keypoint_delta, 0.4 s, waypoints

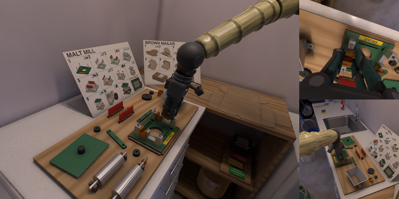R 112 348 523, -12 99 7, -52 0 -85, 23. Base. Camera 1363, 4 50 87, 100 -9 0

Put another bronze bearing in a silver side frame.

R500505500492500480516501518 B500500500
